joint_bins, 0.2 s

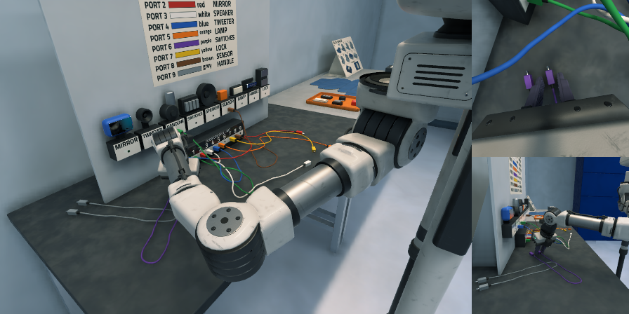R joints -76 78 90 106 -91 -69 28, 747 95 18, 26 -39 -88, -83 -56 0, 27. Torso joints 645. Base. Camera 159 556 497, 56 -68 -47, -78 -62 -4

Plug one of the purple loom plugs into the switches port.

128 128 128 128 128 128 128 0 128 128 128 128
